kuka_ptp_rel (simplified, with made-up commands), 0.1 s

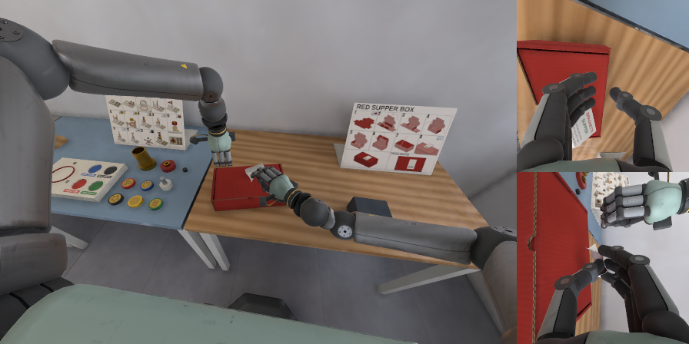R joints 58 43 -98 121 20 -28 64, 536 66 159, 64 74 -19, 23 6 97, 0, tips 0 -5 144, 23 2 146, 0 8 146, -23 2 146. L joints 118 30 -126 95 -65 13 -14, 604 214 157, 14 4 -99, 96 24 15, 20, tips 0 19 145, 23 -18 147, 0 -18 147, -23 -18 147. Torso joints 687. Base. Camera 133 11 632, 66 9 -75, 14 -99 0

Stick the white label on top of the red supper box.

R: PTP_REL {A1 -0.11, A2 -0.59, A3 0.08, A4 -0.28, A5 0.04, A6 -0.30, A7 -0.13}
R: GRIP(0.1)
L: GRIP(20.1)
